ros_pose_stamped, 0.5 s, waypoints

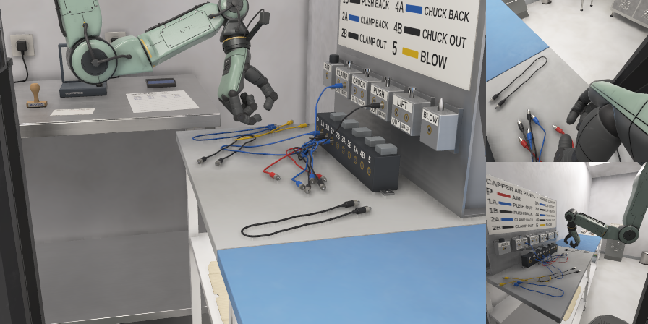R 504 -31 145, 61 -13 -78, -73 -49 -49, 10, tips 22 35 129, 23 77 131, 8 52 89, -13 48 80. Base. Camera 219 -1326 477, 17 93 -32, 98 -18 -1
pose: {position: {x: 0.5045, y: -0.0313, z: 0.1449}, orientation: {x: -0.803, y: 0.495, z: -0.312, w: 0.111}}
gripper: {position: 0.0103}
thumb: {thumb_x: 0.0220, thumb_y: 0.0354, thumb_z: 0.1286}
index: {index_x: 0.0233, index_y: 0.0773, index_z: 0.1307}
middle: {middle_x: 0.0080, middle_y: 0.0522, middle_z: 0.0894}
ring: {ring_x: -0.0134, ring_y: 0.0484, ring_z: 0.0798}
base: {forward: 0.0000, left: 0.0000, turn_left: 0.000}

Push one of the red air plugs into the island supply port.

pose: {position: {x: 0.5010, y: -0.0252, z: 0.0528}, orientation: {x: -0.839, y: 0.501, z: -0.210, w: 0.029}}
gripper: {position: 0.0100}
thumb: {thumb_x: 0.0228, thumb_y: 0.0350, thumb_z: 0.1286}
index: {index_x: 0.0231, index_y: 0.0777, index_z: 0.1307}
middle: {middle_x: 0.0080, middle_y: 0.0524, middle_z: 0.0901}
ring: {ring_x: -0.0134, ring_y: 0.0484, ring_z: 0.0799}
